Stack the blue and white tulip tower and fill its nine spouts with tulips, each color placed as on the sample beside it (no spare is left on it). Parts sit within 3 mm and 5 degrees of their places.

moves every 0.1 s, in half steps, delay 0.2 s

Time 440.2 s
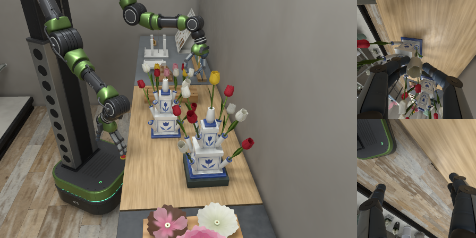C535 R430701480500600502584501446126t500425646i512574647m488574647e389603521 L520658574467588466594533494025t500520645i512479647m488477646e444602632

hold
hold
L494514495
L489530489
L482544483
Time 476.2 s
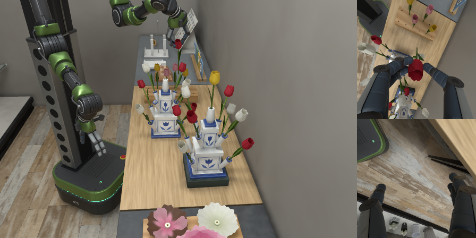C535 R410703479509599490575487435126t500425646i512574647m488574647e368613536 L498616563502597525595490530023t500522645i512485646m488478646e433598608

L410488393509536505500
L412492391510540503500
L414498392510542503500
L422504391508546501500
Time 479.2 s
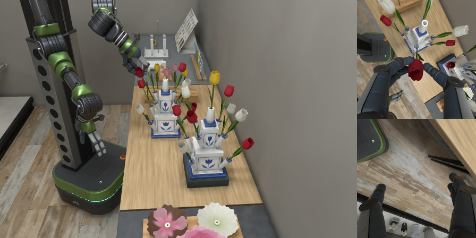C535 R410703479509599490575487435126t500425646i512574647m488574647e368613536 L464627510526591531587492451023t500522645i512485646m488478646e415586586

L508522514
L507522512
L503516510
hold
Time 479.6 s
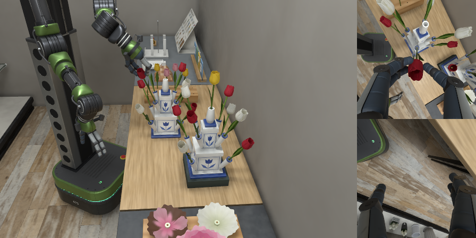C535 R411703479509599490575487435126t500425646i512574647m488574647e368613536 L465630512525592532587494451023t500522645i512485646m488478646e416587587

hold
hold
hold
L503514508
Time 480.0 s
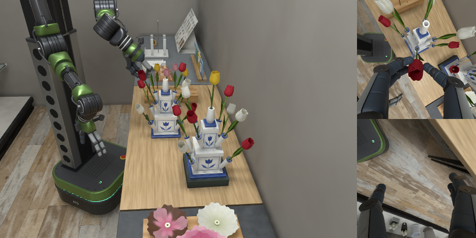C535 R410703479509599490575487435126t500425646i512574647m488574647e368613536 L466632513525592532587494451023t500522645i512485646m488478646e416588588

L508532514
L512548519
L514552522
L513546520
L511538517
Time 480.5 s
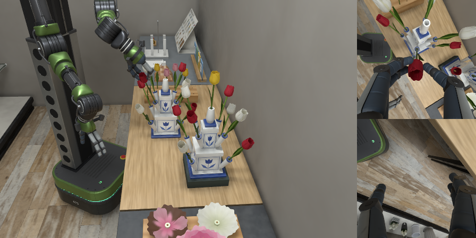C535 R410703479509599490575487435126t500425646i512574647m488574647e368613536 L467637514525592532587494451023t500522645i512485646m488478646e417589590

L506524511
L502510506
hold
hold
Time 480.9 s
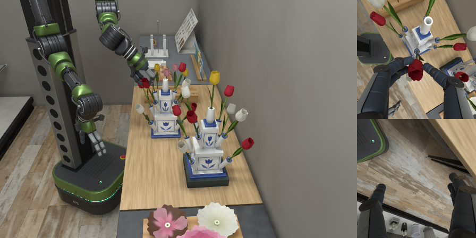C535 R411703479509599490575487435126t500425646i512574647m488574647e368613536 L469643516525592532587494451023t500522645i512485646m488478646e417590591

hold
Lt500499500m500501500
Lt500499500m500501500
Lt500502500i500498500m500498500
Lt500503500i500497500m500497500
Lt500504500i500495500m500496500
Lt500508500i500488500m500492500
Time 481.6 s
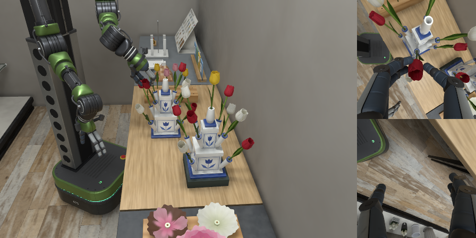C535 R410703479509599490575487435126t500425646i512574647m488574647e368613536 L469643516525592532587494451026t500523645i512484646m488477646e417590591

Lt500506500i500488500m500495500
hold
hold
hold
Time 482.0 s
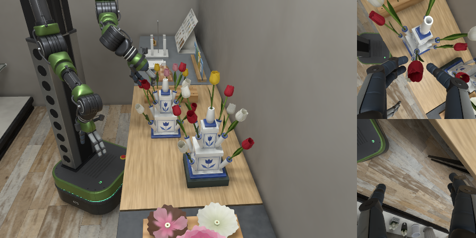C535 R410703479509599490575487435126t500425646i512574647m488574647e368613536 L469643516525592532587494451042t500530645i512472647m488471647e417590591

L496490501
L492474496
L487452490
L483434485498498501500
L492430499498490504500
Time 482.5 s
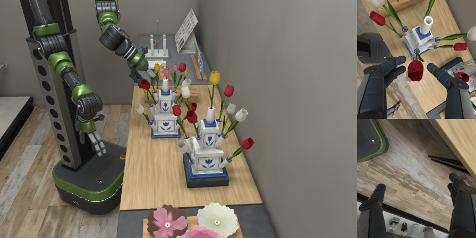C535 R411703479509599490575487435126t500425646i512574647m488574647e368613536 L468641516525592532587494451043t500530645i512471647m488471647e417590590

L508440527497478510500
L528456556497466515500
L542472578496458521500
L549486591494456522500
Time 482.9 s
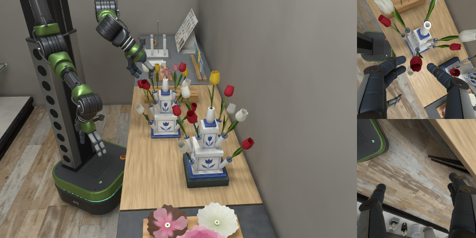C535 R410703479509599490575487435126t500425646i512574647m488574647e368613536 L468631516520593532590495457043t500530645i512470647m488471647e419589590

L550494598494454522500
L549498603496454521500
L550500608496454521500
L551506615496454521500
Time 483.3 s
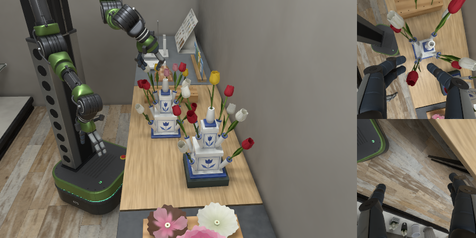C535 R411703479509599490575487435126t500425646i512574647m488574647e368613536 L475629530501595531598506480043t500530645i512470647m488471647e425592596

L553510621495454519500
L554514630495454516500
L555518634494454515500
L553522638493456513500
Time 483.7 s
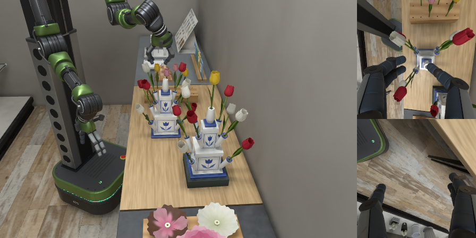C535 R410703479509599490575487435126t500425646i512574647m488574647e368613536 L483630548482595526598517506043t500530645i512470646m488471647e432596605

L552524639491456512500
L546526641487458510500
L541526642486460508500
L534528646484462505500
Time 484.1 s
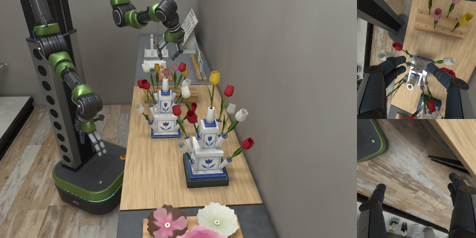C535 R411703479509599490575487435126t500425646i512574647m488574647e368613536 L492634569470594516592525529043t500530645i512470647m488471647e435601618

L526530646484462502500
L511534645483460498500
L497538644484458495500
L474544636488456491500
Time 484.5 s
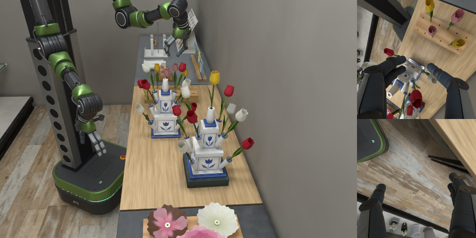C535 R411703479509599490575487435126t500425646i512574647m488574647e368613536 L498639592465594500583531546043t500530645i512470647m488471647e433607632

L451552623492454486500
L428556606501456482500
L407560586509460475500
L398558571518466471500
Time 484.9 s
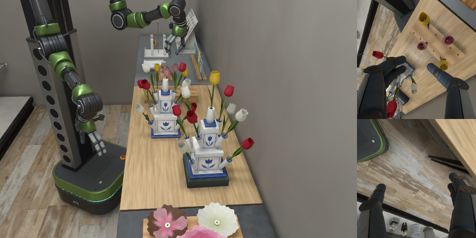C535 R411703479509599490575487435126t500425646i512574647m488574647e368613536 L494646613472595485571531563043t500530645i512470646m488471647e418613645

L398556558522472470500
L413554547522480470500
L432554537519488475500
L457546526514494482500
